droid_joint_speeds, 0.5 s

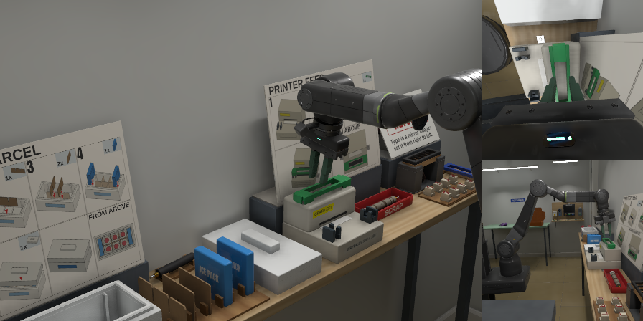R joints 7 40 52 0 78 -91, 679 -146 172, 16 -2 -99, 98 -10 16, 25. Torso joints 372. Camera -147 1123 780, 60 -71 -35, -77 -64 -1

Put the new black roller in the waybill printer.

[-0.45, 0.03, -0.02, -0.09, -0.07, 0.42, 0.77, 0.000]
